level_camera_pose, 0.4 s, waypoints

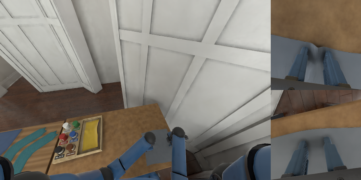R 293 859 230, 0 100 0, 17 0 -99, 32. L 96 861 198, 0 100 0, -17 0 99, 32. Base. Camera 875, 0 70 71, 100 0 0
R573715307500600500517500401032 L524715299500600500483500599032 B500500500

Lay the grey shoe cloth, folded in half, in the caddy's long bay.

R573715308500600500517500401020 L524716299500600500483500599020
